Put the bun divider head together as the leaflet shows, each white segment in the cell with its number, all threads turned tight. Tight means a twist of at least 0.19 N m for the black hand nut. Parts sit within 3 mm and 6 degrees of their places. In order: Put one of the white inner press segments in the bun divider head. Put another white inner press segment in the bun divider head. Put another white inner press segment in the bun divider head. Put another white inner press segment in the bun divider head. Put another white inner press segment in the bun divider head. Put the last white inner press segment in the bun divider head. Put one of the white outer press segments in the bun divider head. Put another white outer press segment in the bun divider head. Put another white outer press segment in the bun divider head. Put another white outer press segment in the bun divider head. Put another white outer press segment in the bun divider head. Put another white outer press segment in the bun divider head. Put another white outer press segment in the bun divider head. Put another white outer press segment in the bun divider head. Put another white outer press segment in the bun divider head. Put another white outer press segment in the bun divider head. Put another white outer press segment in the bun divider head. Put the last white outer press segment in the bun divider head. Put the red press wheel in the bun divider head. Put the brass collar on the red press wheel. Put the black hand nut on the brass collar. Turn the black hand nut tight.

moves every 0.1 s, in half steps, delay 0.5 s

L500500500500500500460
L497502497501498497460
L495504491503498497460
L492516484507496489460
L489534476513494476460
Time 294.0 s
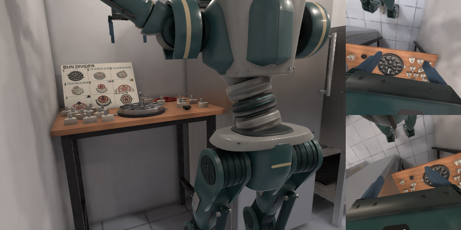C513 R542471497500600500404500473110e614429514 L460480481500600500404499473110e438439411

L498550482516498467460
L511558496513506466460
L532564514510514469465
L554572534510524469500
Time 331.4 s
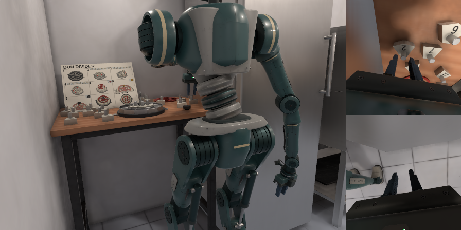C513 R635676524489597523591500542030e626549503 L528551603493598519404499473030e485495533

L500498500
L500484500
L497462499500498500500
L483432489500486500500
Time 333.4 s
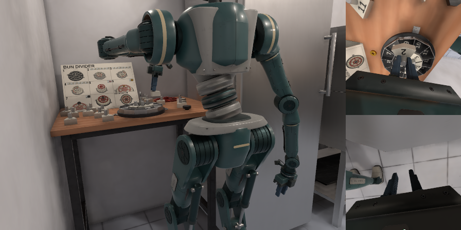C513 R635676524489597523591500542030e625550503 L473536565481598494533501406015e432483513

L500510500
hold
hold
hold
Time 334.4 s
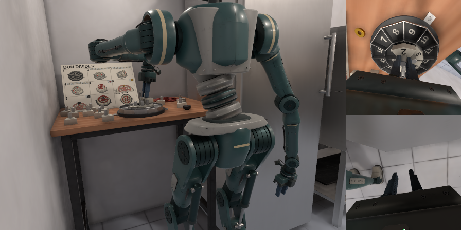C513 R635676524489597523591500542030e626550503 L462543557484598488562500421015e424486505

L500518500
L500508500500500500510
L500502500501500502508
hold
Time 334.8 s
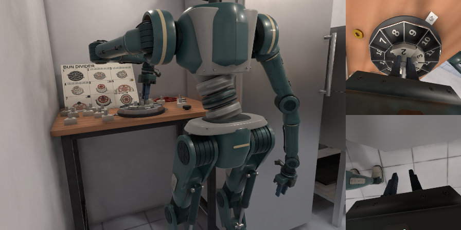C513 R635676524489597523591500542030e626550503 L462547558484598488561500421015e424488505

hold
L499498498
L500484500
L504468501499498498500
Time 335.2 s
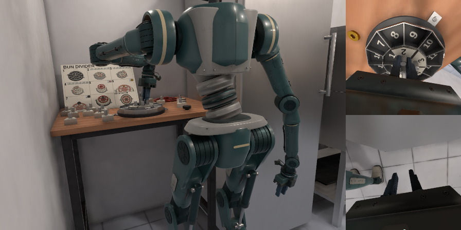C513 R635676524489597523591500542030e626550503 L462551558484598488561500421019e425490505

L520460508501490497500
L543462519503478497507
L578478534506460494500
L608494547510444492500
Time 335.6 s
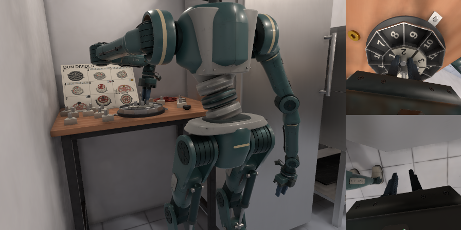C513 R635676524489597523591500542030e626550503 L462551558483598488561501421023e425490505

L625500554512436492500
L627502555513434493500
L620504553513438495500
L608508549513442495500
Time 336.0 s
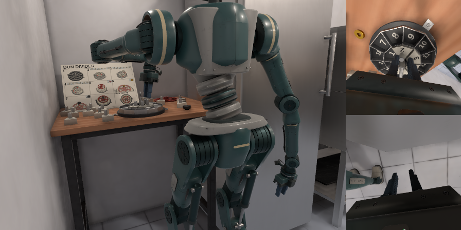C513 R635676524489597523591500542030e626550503 L467543559486598488567501426027e427487508

L576514535511460496500
L538518518506478500500
L513514508504490501500
L505506502
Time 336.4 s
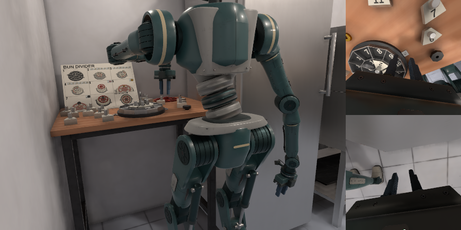C513 R635676524489597522591500542030e626550503 L488543569495600492591501458030e442490521

L501502502
hold
L500500500
hold
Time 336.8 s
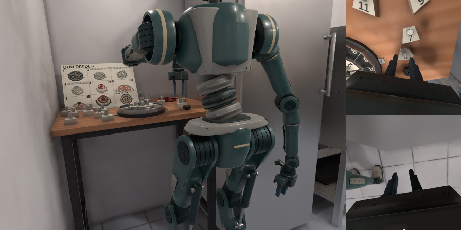C513 R635676524489597522591500542030e626550503 L509545578499600499600501492030e455492527

hold
hold
L500508500
L499516498
L499530498
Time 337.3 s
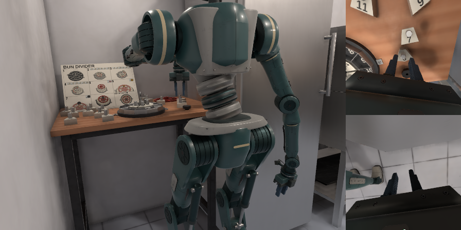C513 R635676524489597523591500542030e626550503 L510546579499600500600501495030e455492527

L499536498
L501534497
L500524500500500500479
L500512500
L500504500
hold
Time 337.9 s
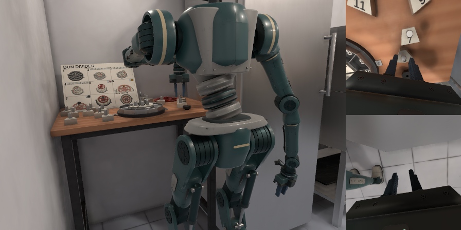C513 R635676524489597523591500542030e626550503 L509550579498600500600502495030e455494527

L497498499
L490484497500508500500
L478462493500522500500
L452430479500548500500
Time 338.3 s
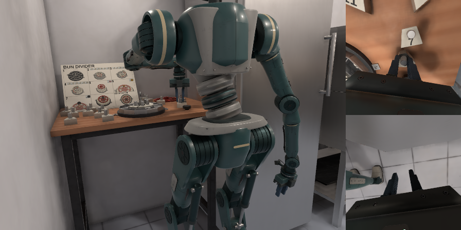C513 R635676524489597522591500542030e626550503 L510555578499600500600501495018e456497527

L425404469500572500500
L408392462500586500500
L403392460498592501500
L401398459498596501500
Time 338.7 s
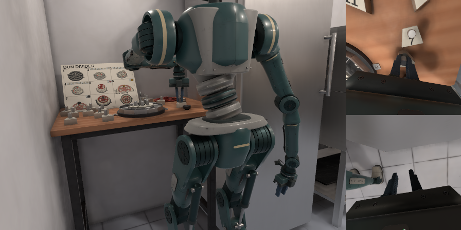C513 R635676524489597522591500542030e626550503 L509554578499600500600501493015e454496526

L403416458498596501500
L398448457498598501500
L401480459499596503500
L401498459499598503500
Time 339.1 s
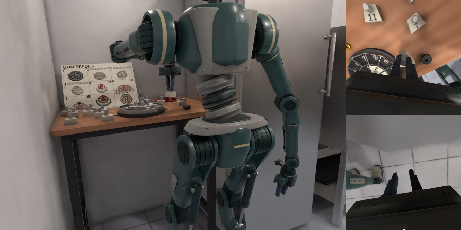C513 R635676524489597523591500542030e626550503 L494535572499600501585502447015e440486520

L405508459498594501500
L418538465500578500500
L438570475500560500500
L466594487498534501500
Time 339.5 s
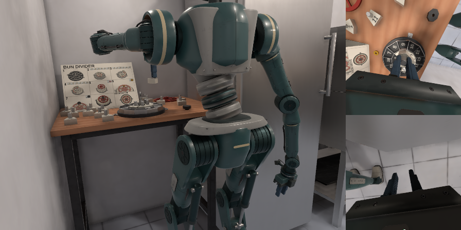C513 R635676524489597523591500542030e626550503 L473518563499600501528501404015e425478506

L487602494501514502500
L499580498501504502500
L500544500
L500518500
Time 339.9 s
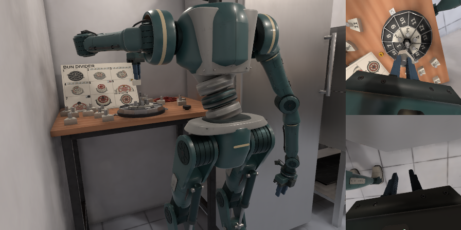C513 R635676524489597523591500542030e626550503 L453521554499600501461500408015e415481490

L500508500
hold
hold
hold
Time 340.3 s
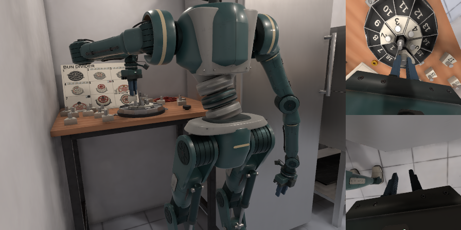C513 R635676524489597523591500542030e626550503 L448541552499600500447499415015e413489486

L500502500
L501508502
L500518500
L500524500
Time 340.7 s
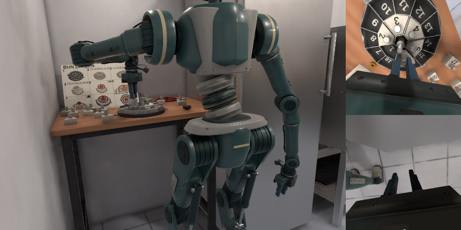C513 R635676524489597523591500542030e626550503 L448544552499600500447499415015e413490486

L499528498
L500528500
L498518501
L500508500500500500510
L500502500500500500508
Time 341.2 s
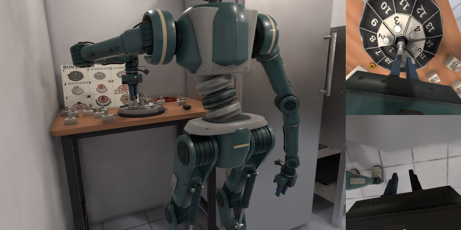C513 R635676524489597523591500542030e626550503 L448545552499600500447500415015e413491486

hold
L500500500
L500498500
L500482500e498486501
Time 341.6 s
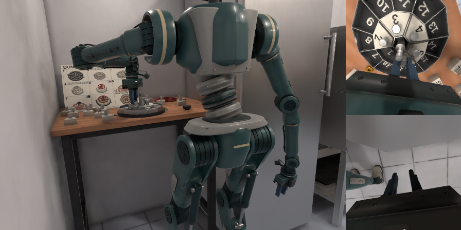C513 R635676524489597523591500542030e626550503 L448551552499600500447499415015e414493486

L500464500
L499446504
L502438512501502502507
L504458543505508507500
L507484580509516514500
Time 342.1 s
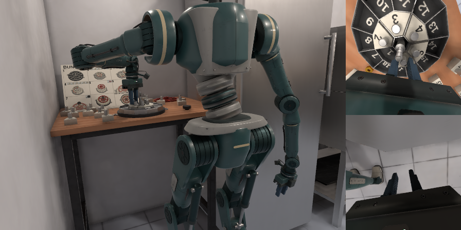C513 R635676524489597523591500542030e626550503 L448551552499600500447499415023e414493486

L512498612513522519500
L515500634519524523500
L515498645521526524500
L515498645523526524500
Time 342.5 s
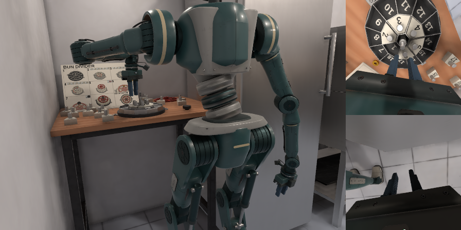C513 R635676524489597523591500542030e625550503 L448539555498600501446500416030e413488487

L516496643524526521500
L518498646526526520500
L517510640526526519500
L517522627525524517500
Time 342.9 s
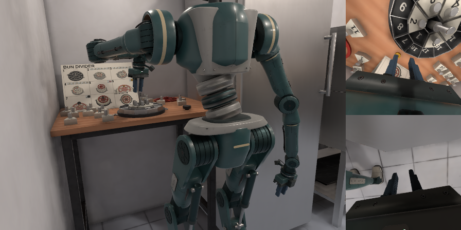C513 R635676524489597522591500542030e625550503 L451538580484598513433499426030e423487504

L511530585519516512500
L504528547511510507500
L501520521
L501512508504502501500
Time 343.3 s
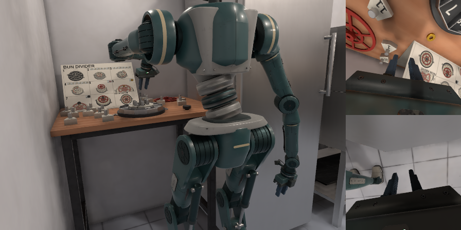C513 R635676524489597522591500542030e625550503 L454538612474591533420499440030e441486521

hold
L498500501
hold
L501500502
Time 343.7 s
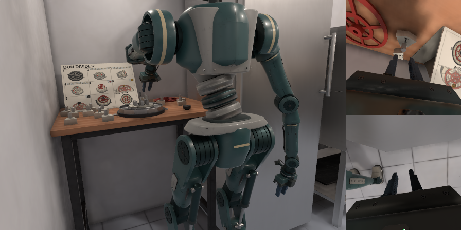C513 R635676524489597522591500542030e625550503 L456543627472585544414499448030e458490529

hold
hold
L502508499
L501518497
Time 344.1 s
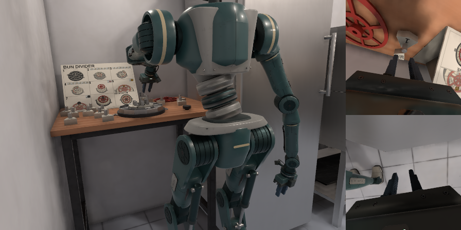C513 R635676524489597523591500542030e625550503 L456544628472584546414500449030e459491529

L501530497
L500538500
L500534500
L500524500501500502479
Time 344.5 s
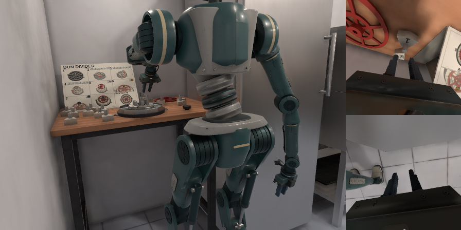C513 R635676524489597523591500542030e625550503 L457544628473584546414500449030e459491529

L500512500
hold
L500500500
hold
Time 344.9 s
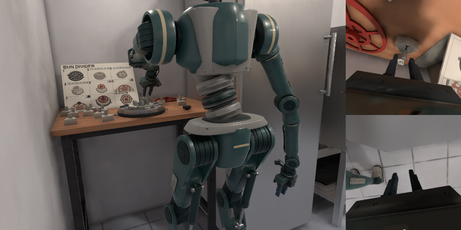C513 R635676524489597522591500542030e625550503 L457551628473584546414500449030e461493529

hold
L499496498500498500500
L497482492500490500500
L497462484500478500500
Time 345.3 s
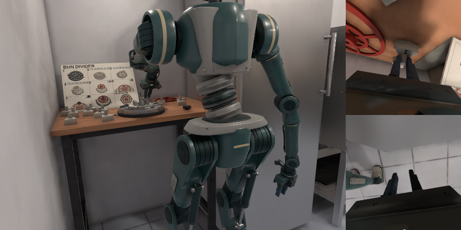C513 R635676524489597522591500542030e625550503 L457553628472584546414499449015e462495529

L491432463499452498500
L488414441499428498500
L487426426500412500500
L487458420498406501500
L488482417498404501500
